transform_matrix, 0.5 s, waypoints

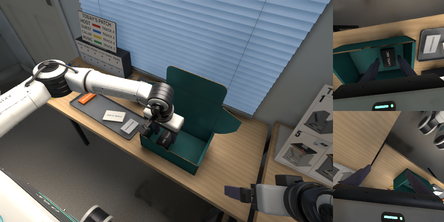R 417 -337 159, 31 14 -94, -43 90 0, 128. L 509 -16 49, 17 0 -98, 0 100 0, 64. Base. Camera 180 -182 634, 58 29 -76, 50 -86 4
right matrix: -0.850 -0.426 0.309 0.417 -0.401 0.905 0.143 -0.337 -0.341 -0.002 -0.940 0.159; gripper: 0.128
left matrix: -0.985 0.004 0.174 0.509 0.005 1.000 0.003 -0.016 -0.174 0.004 -0.985 0.049; gripper: 0.064
base: 0.000 0.000 0.000

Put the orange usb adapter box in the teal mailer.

left matrix: -0.985 0.009 0.172 0.510 0.010 1.000 0.005 0.043 -0.172 0.006 -0.985 0.123; gripper: 0.062
